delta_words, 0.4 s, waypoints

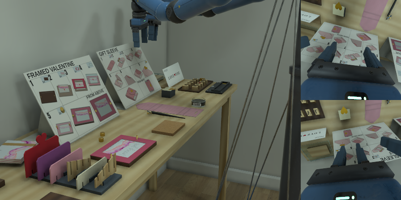R 11 274 2092, -7 98 -17, -38 -19 -91, 32. L -48 277 1952, 4 99 9, -39 10 -92, 84. Base. Camera 1371, 0 28 96, 100 0 0

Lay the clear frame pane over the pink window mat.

R up 1 near 1 tipaway 0 L up 1 near 1 tipaway 0 B540408477
